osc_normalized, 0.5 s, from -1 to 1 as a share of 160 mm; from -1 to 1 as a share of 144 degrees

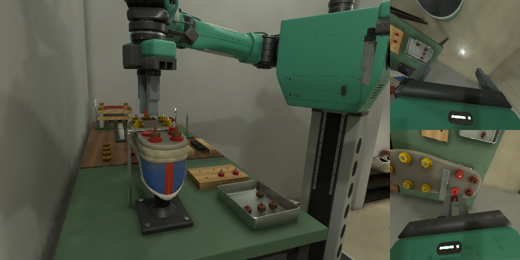R 739 -99 224, 0 0 -100, 2 100 0, 15. L 474 253 295, -1 0 -100, 0 100 0, 110. Camera 1001 299 286, -68 -70 -21, -72 69 4

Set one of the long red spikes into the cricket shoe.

[0.001, 0.007, -0.022, 0.003, -0.002, 0.002, 1.00, 0.000, 0.001, 0.000, 0.000, 0.000, 0.000, -1.00]
